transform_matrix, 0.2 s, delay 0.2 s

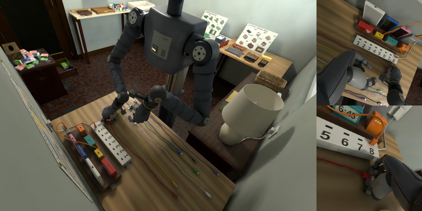R 417 -109 -4, 1 1 -100, 90 -43 0, 5, tips 18 32 106, 18 60 108, 6 44 68, -10 40 60, -21 40 54. L 396 96 259, -10 -79 -60, -58 -45 68, 15, tips 15 -26 124, 16 -68 125, 7 -43 75, -10 -40 66, -22 -39 60. Base. Camera 708 497 856, -56 -42 -72, -69 71 12
right matrix: 0.431 0.903 0.005 0.417 0.902 -0.431 0.011 -0.109 0.012 0.000 -1.000 -0.004; gripper: 0.005; thumb: 0.018 0.032 0.106; index: 0.018 0.060 0.108; middle: 0.006 0.044 0.068; ring: -0.010 0.040 0.060; little: -0.021 0.040 0.054
left matrix: 0.810 -0.578 -0.098 0.396 -0.414 -0.446 -0.793 0.096 0.415 0.683 -0.601 0.259; gripper: 0.015; thumb: 0.015 -0.026 0.124; index: 0.016 -0.068 0.125; middle: 0.007 -0.043 0.075; ring: -0.010 -0.040 0.066; little: -0.022 -0.039 0.060
base: 0.000 0.000 0.000

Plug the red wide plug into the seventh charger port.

right matrix: 0.445 0.895 0.038 0.417 0.894 -0.447 0.038 -0.108 0.051 0.017 -0.999 0.031; gripper: 0.000; thumb: 0.017 0.037 0.104; index: 0.019 0.053 0.105; middle: 0.006 0.044 0.064; ring: -0.010 0.041 0.057; little: -0.021 0.041 0.051
left matrix: 0.810 -0.578 -0.098 0.396 -0.415 -0.446 -0.793 0.096 0.414 0.683 -0.601 0.259; thumb: 0.015 -0.025 0.125; index: 0.015 -0.068 0.125; ring: -0.010 -0.040 0.067; little: -0.021 -0.039 0.060
